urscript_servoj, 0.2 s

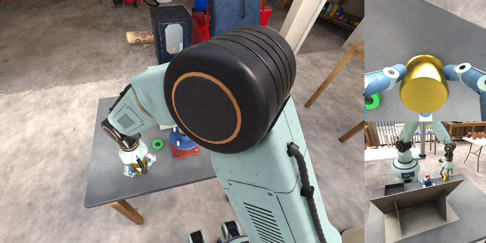R joints -38 24 107 -9 41 -37, 354 294 59, 0 0 -100, 15 99 0, 47, tips 0 -34 146, 27 16 146, -25 15 146. Torso joints 228. Base. Camera 50 193 650, 62 -14 -77, -23 -97 0
servoj([-0.6662, 0.4264, 1.8670, -0.1604, 0.7154, -0.6433])
rq_move(170)
set_thumb([0.000, -0.034, 0.146])
set_index([0.027, 0.016, 0.146])
set_middle([-0.025, 0.015, 0.146])
set_torso([0.228])
set_base([0.000, 0.000, 0.0000])

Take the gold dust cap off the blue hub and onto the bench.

servoj([-0.6612, 0.4613, 1.8745, -0.1676, 0.6742, -0.6382])
rq_move(197)
set_thumb([0.000, 0.002, 0.128])
set_index([-0.014, -0.009, 0.117])
set_middle([0.015, -0.009, 0.116])
set_base([0.000, 0.000, 0.0001])
